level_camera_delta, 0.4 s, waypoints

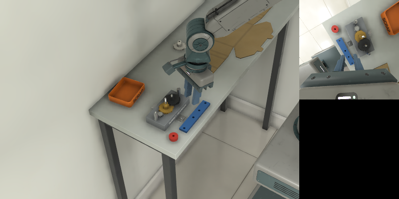R 54 876 872, -10 100 1, -53 -6 85, 27. Camera 961, -6 71 70, 100 8 0

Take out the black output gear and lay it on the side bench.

R457476529490570521500
